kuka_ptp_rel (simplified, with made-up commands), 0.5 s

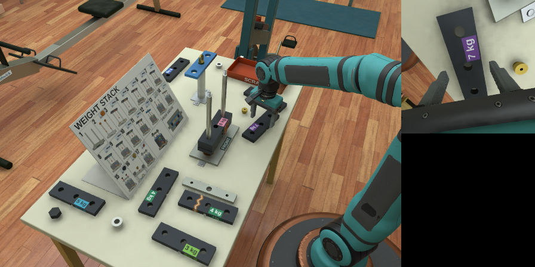R joints -10 -7 125 0 61 71, 531 87 41, 0 0 -100, 87 50 0, 74. Base. Camera -282 629 914, 67 -24 -71, -34 -94 0

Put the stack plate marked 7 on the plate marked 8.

PTP_REL {A1 -0.20, A2 0.67, A3 0.95, A4 -0.25, A5 -1.46, A6 0.32}
